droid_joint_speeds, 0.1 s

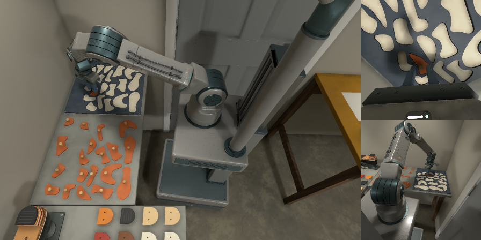R joints -11 60 -39 87 45 50 68, 622 -134 835, -1 0 -100, -93 38 1, 28. Torso joints 552. Base. Camera 159 539 1687, -1 -55 -84, -99 -11 8

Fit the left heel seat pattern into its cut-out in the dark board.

[-0.12, -0.15, -0.07, 0.06, -0.08, 0.09, 0.10, 0.74, 0.000, 0.000, 0.000, 0.00]
